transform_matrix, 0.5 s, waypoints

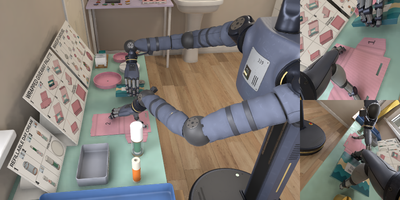R 518 -392 55, 0 2 -100, 2 100 2, 96, tips 16 -8 124, 21 104 125, 4 102 125, -13 102 121, -27 98 106. L 562 -189 -2, -1 -4 -100, -83 56 -2, 96, tips 13 37 106, 21 -130 107, 2 -131 108, -13 -131 105, -31 -125 84. Base. Camera 561 717 778, -9 -81 -58, -99 11 0
right matrix: -1.000 0.016 0.003 0.518 0.016 1.000 0.024 -0.392 -0.003 0.024 -1.000 0.055; gripper: 0.096; thumb: 0.016 -0.008 0.124; index: 0.021 0.104 0.125; middle: 0.004 0.102 0.125; ring: -0.013 0.102 0.121; little: -0.027 0.098 0.106
left matrix: -0.565 -0.825 -0.006 0.562 -0.824 0.564 -0.044 -0.189 0.040 -0.020 -0.999 -0.002; gripper: 0.096; thumb: 0.013 0.037 0.106; index: 0.021 -0.130 0.107; middle: 0.002 -0.131 0.108; ring: -0.013 -0.131 0.105; little: -0.031 -0.125 0.084
base: 0.000 0.000 0.000

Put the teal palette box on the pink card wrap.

right matrix: -0.963 0.270 0.005 0.519 0.270 0.962 0.027 -0.378 0.002 0.027 -1.000 0.082; gripper: 0.082; thumb: 0.014 0.030 0.126; index: 0.021 0.083 0.128; middle: 0.004 0.088 0.125; ring: -0.012 0.094 0.122; little: -0.028 0.098 0.106
left matrix: -0.476 -0.878 -0.047 0.543 -0.873 0.478 -0.098 -0.228 0.109 -0.005 -0.994 -0.009; thumb: 0.018 0.034 0.109; middle: 0.006 -0.124 0.112; ring: -0.013 -0.131 0.104; little: -0.031 -0.125 0.083
